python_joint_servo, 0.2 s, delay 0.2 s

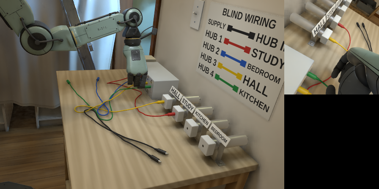R joints -3 23 86 -14 -106 95, 650 7 915, 12 40 -91, -4 -91 -41, 9, tips 22 36 129, 23 77 131, 8 52 89, -14 49 79. Torso joints 737. Base. Camera 314 -866 1315, 35 83 -44, 94 -34 11
arm.servo_j([-0.055, 0.405, 1.508, -0.242, -1.847, 1.650])
arm.gripper.move(0.009)
arm.move_thumb(0.022, 0.036, 0.129)
arm.move_index(0.023, 0.077, 0.131)
arm.move_middle(0.008, 0.052, 0.089)
arm.move_ring(-0.014, 0.049, 0.079)
torso.move(0.737)
base.move(0.000, 0.000, 0.000)

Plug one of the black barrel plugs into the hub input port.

arm.servo_j([-0.049, 0.404, 1.510, -0.248, -1.850, 1.655])
arm.move_index(0.024, 0.077, 0.130)
